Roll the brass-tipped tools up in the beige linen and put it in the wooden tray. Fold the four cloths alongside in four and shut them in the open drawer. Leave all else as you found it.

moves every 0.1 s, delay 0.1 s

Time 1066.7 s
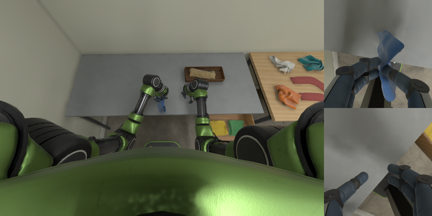C568 R551706350513598488570483431033t500474646i512525647m488525647e556649258 L496693344486599499599514504000t500513645i512496646m488496646e452648265 E500569

B478442500
B480447499
B482453499
B485461500
B488469500
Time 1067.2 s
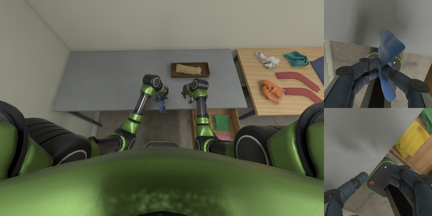C568 R551706351512599488570483431033t500474646i512525647m488525647e554649259 L495693344486599499599514504000t500513645i512496646m488496646e451648266 E500569

B492477500
B495487500
B498495500
B498494500
B497487500
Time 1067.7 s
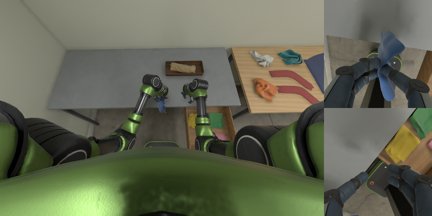C568 R550706351512599488570483431033t500474646i512525647m488525647e554649259 L495693345486599499599514504000t500513645i512496646m488496646e451648266 E500569

B496479500
B494471500
B492463500
B490456500
B489451500
